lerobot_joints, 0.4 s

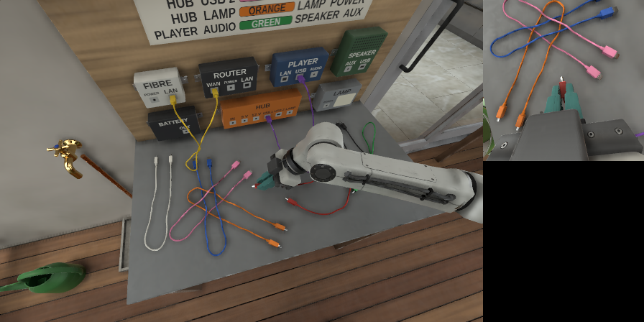R joints 70 63 -113 121 70 -56 -27, 750 52 70, 10 53 -84, 98 -18 0, 11. Torso joints 495. Base. Head -14 57. Camera 510 178 603, 53 -13 -84, -24 -97 0
{"j1.pos": 69.6, "j2.pos": 63.4, "j3.pos": -112.7, "j4.pos": 120.9, "j5.pos": 69.9, "j6.pos": -56.1, "j7.pos": -26.5, "grip.pos": 11, "t1.pos": 494.9, "forward.pos": 0.0, "left.pos": 0.0, "turn_left.pos": 0.0, "pan.pos": -14.0, "tilt.pos": 57.0}

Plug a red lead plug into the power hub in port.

{"j1.pos": 69.3, "j2.pos": 57.5, "j3.pos": -108.1, "j4.pos": 125.5, "j5.pos": 51.3, "j6.pos": -62.6, "j7.pos": 4.6, "grip.pos": 0, "t1.pos": 494.8, "forward.pos": 0.2, "left.pos": 0.0, "turn_left.pos": 0.0, "pan.pos": -14.0, "tilt.pos": 57.0}
